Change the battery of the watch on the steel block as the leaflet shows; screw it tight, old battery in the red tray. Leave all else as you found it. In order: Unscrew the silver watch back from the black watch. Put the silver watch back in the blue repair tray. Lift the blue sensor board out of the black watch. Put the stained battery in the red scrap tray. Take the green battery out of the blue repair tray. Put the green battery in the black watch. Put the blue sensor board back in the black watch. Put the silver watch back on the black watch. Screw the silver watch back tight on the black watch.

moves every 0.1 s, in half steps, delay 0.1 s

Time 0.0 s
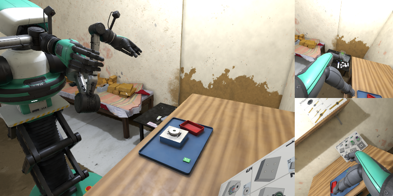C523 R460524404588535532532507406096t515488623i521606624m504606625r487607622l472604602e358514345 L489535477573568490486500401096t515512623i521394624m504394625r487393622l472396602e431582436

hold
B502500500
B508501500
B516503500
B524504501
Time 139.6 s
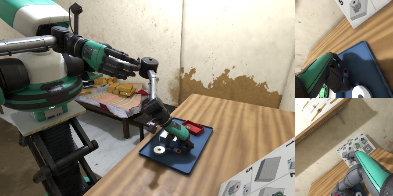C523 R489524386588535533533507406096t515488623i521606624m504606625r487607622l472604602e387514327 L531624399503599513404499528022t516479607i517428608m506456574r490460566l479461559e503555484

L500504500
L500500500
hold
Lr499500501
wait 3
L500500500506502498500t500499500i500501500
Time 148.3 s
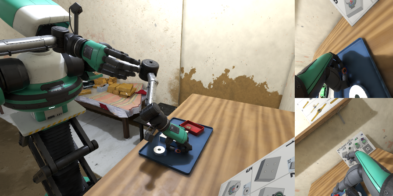C523 R489524386588535533533507406096t515488623i521606624m504606625r487607622l472604602e387514327 L530625400509597524404502528012t517472606i517435608m506456574r490460566l479461560e503557479

Lt500500499i500502499m500500497r500500497l501500497
Lt501498499i501504499
Lt501497500m500500497r500500497l501500497
L500502500m500500497r500500497
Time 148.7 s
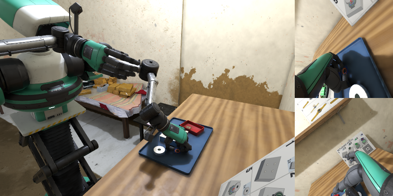C523 R489524386588535533533507406096t515488623i521606624m504606625r487607622l472604602e387514327 L530625400509597524404502528011t518472606i518436608m506456571r490460563l479461557e503557479

Lt500498499m500500497l500499498
L504502498500502500500m500500497r500499498
L506502496500504500500l500499499
L508502494500506500500
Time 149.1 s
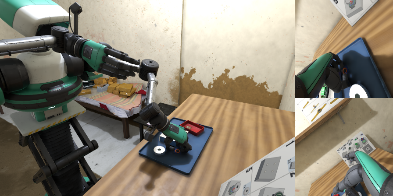C523 R488524386588535533533507406096t515488623i521606624m504606625r487607622l472604602e387514327 L530625400509597524404502528011t518472606i518436608m506456568r490460561l479460555e503557479

L508502494500506500500t500498500i500503499m500500499r500499499l500499499
L510500494496506502500
L512502494490506504500
L514502494484508506500t500498500i500503499
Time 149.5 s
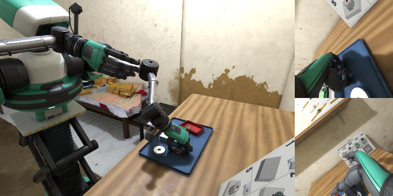C523 R488524386588535533533507406096t515488623i521606624m504606625r487607622l472604602e387514327 L532625398509597522405501533007t517469605i518439607m507456566r490459560l479459554e503557480

L514502496482508507500i501504499
L512502496480508507500
L512502496478506509500
L510502498478506509500
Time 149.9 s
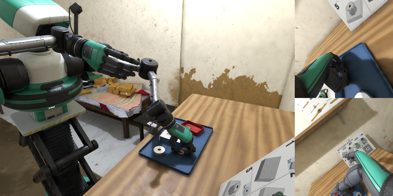C523 R488524386588535533533507406096t515488623i521606624m504606625r487607622l472604602e387514327 L534625397505599511407501537006t517468606i518439608m507456566r490459559l479459554e502556484

L508502500478504509500
L506502500480502509500
L504502500482502509500
L502502500486502508500
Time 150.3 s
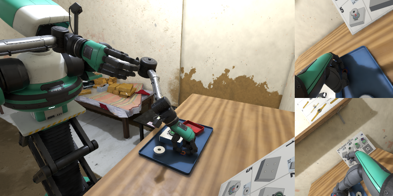C523 R488524386588535533533507406096t515488623i521606624m504606625r487607622l472604602e387514327 L536626396498600494408500540006t518468606i518439608m507456566r490459559l479459554e501556491

L500502500490500504500
hold
L500500500t500498500i500502500
hold
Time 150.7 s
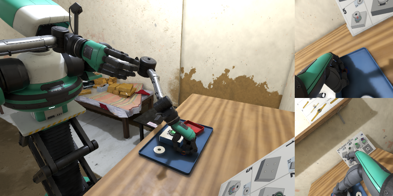C523 R489524386588535533533507406096t515488623i521606624m504606625r487607622l472604602e387514327 L536626395495599488408500540003t517467605i519443607m507456566r490459559l479459554e500556493

Lt500498500i500502500
Lt500498500
Li500503499
Lt500498499
hold
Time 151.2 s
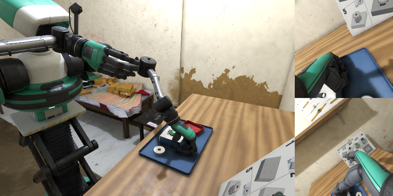C523 R489524386588535533533507406096t515488623i521606624m504606625r487607622l472604602e387514327 L536626395495599488408500540001t517466606i519443607m507456566r490459559l479459554e500556493

hold
Lt500499500i500502500
L500500500t500501500i500499500
hold
Lt500502500i500498500
Lt500503501i500497500
L498498500t500505502i499496500
Lt499510501i498489500m500500503r500500502l500501502
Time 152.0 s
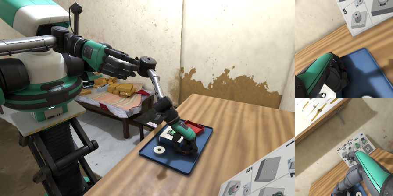C523 R489524386588535533533507406096t515488623i521606624m504606625r487607622l472604602e387514327 L536626395495599488408500540005t517469606i518440607m507456566r490459559l479459554e500556493

Lt499513501i498488500m500500505l500502503
Lt499513500m500500506l500502503
Lt499510499r500500502l501501503
Lm500500503
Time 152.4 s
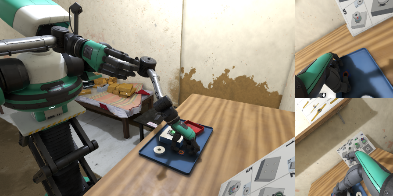C523 R489524386588535533533507406096t515488623i521606624m504606625r487607622l472604602e387514327 L536625395495599488408500540025t516483607i517428607m506456573r490459562l479461557e500556493

L500502500t501503499r500500502
Lt501501499r500500502l500500502
L500502500
L500500500t501500498r500501502l500500501
L500498500t501499499
L500494500500498500500
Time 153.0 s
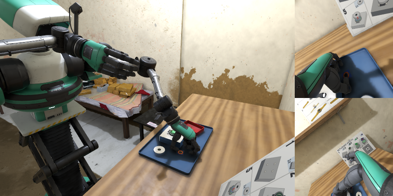C523 R489524386588535533533507406096t515488623i521606624m504606625r487607622l472604602e387514327 L536625395495599489408500540025t518482606i517428607m506457574r490460566l479461560e500556493

L498490502500496502500t500497500
L498492502500496502500t499497500
L498494502500496502500t499497500
L500498500502496502500
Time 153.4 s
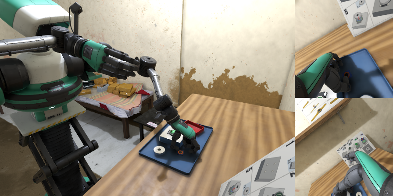C523 R489524386588535533533507406096t515488623i521606624m504606625r487607622l472604602e387514327 L535624396495599488407499538022t517480606i517428607m506457574r490460566l479461560e500555493

L500498500
hold
hold
hold
L496498500502502498500
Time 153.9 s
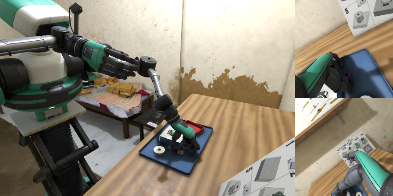C523 R489524386588535533533507406096t515488623i521606624m504606625r487607622l472604602e387514327 L535624396494599489407498536021t517479606i517428607m506457574r490460566l479461560e500555493

L492498502506502494500
L488498502508504492500
L488500502508502494500
L490502504
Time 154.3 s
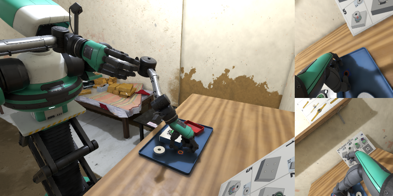C523 R489524386588535533533507406096t515488623i521606624m504606625r487607622l472604602e387514327 L534624396497600493408500538021t517479606i517428607m506457574r490460566l479461560e501555492

L494506502
L496508502
L498508500
L500506500
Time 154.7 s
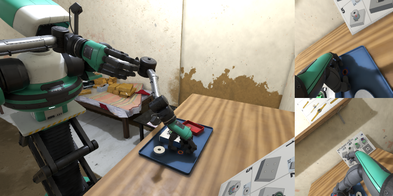C523 R489524386588535533533507406096t515488623i521606624m504606625r487607622l472604602e387514327 L533625397498600495407500538021t517479606i517428607m506457574r490460566l479461560e501556492

L500506500
L500506502
L500504502r499500500
L500504500
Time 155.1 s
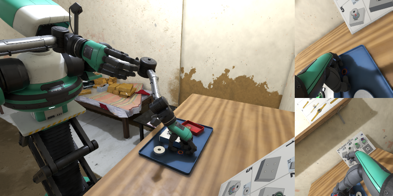C523 R489524386588535533533507406096t515488623i521606624m504606625r487607622l472604602e387514327 L533626397498600495408500538021t517478606i517428607m506457574r490460566l479461560e501556492

L500500500
hold
Lt500500501i500499501
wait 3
Lr501500500
L502500500
L504502498t499500500
L504502498
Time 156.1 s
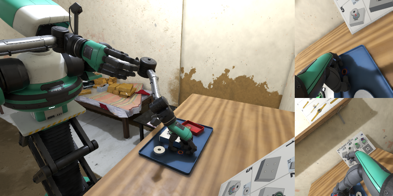C523 R489524386588535533533507406096t515488623i521606624m504606625r487607622l472604602e387514327 L533626397498600495408500538021t517478607i517428608m506457574r491460566l479461560e501556491

Lt500497500i500503500
Lt501495500i500505500
hold
Li501505500
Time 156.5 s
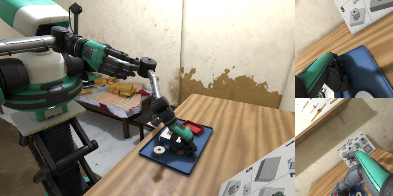C523 R489524386588535533533507406096t515488623i521606624m504606625r487607622l472604602e387514327 L533626396498600495407500538018t517476606i517431608m506457574r491460566l479461560e501556491

Li500505500
Lt500498500i500505500
Lt500497500i500505500
Lt500500499i500502499l500500499
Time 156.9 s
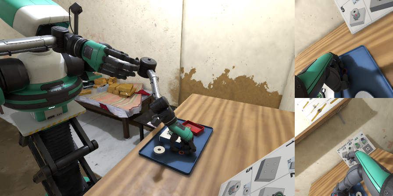C523 R489524386588535533533507406096t515488623i521606624m504606625r487607622l472604602e387514327 L534626396498600495407500538012t517474607i518436608m507457574r491460566l479461560e501556491

Lt500498498i500502498m500500497r499500497l500500498
Ll501500497
Lt500496499i500504499m500500497r500500497
Li501505499m500500497r500500497l501500497
hold
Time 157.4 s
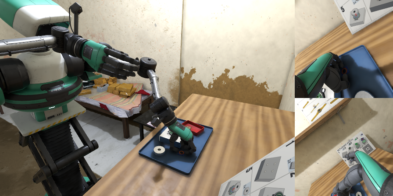C523 R488524386588535533533507406096t515488623i521606624m504606625r487607622l472604602e387514327 L533626396498600495407500538012t517473606i517435608m507456570r490460562l479461556e501556491

Lt500498499m500500497r500499498l500499498
L500500500
L500496500r500499499l500499499
L500492500
L500486500
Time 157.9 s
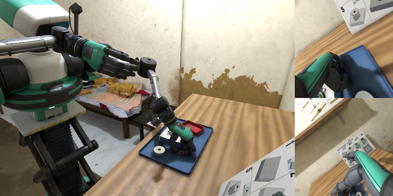C523 R489524386588535533533507406096t515488623i521606624m504606625r487607622l472604602e387514327 L533626396498600495408500538012t518473607i518435608m507456567r490459560l479460554e501556491

L500484500
L500486500
L500488500l500500501
L502492500m500500501
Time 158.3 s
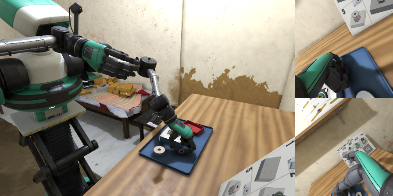C523 R489524386588535533533507406096t515488623i521606624m504606625r487607622l472604602e387514327 L533623396498600495407500538012t518473607i518435608m507456567r490459560l479460554e501555492

hold
L500498500
hold
hold
L500496500
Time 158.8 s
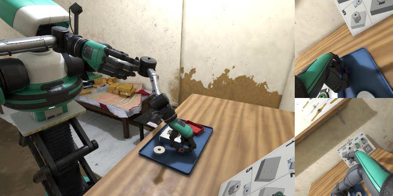C523 R489524386588535533533507406096t515488623i521606624m504606625r487607622l472604602e387514327 L533622396498600495407500538012t518473607i518435608m507456568r490459560l478460555e501555492

L500494500
L500490500
L500488500
L500484500500502500500
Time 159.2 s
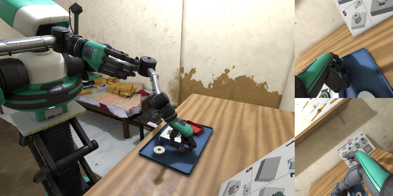C523 R489524386588535533533507406096t515488623i521606624m504606625r487607622l472604602e387514327 L534621396498600495407500538012t518473607i518435608m507456568r490459560l478460555e501555492

L498484502500504500500
L498482506500512500500
L498482510500524500500
L498482518498536500500
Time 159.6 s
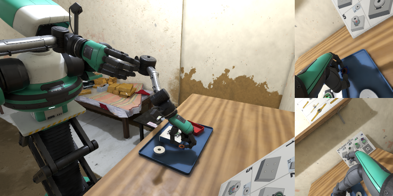C523 R489524386588535533533507406096t515488623i521606624m504606625r487607622l472604602e387514327 L533617397497600495411500546012t518473607i518435608m507456568r490459560l478460555e500553495

L495482522498548502500
L495482526500554502500
L497480526500556502500
L497484526498556502500
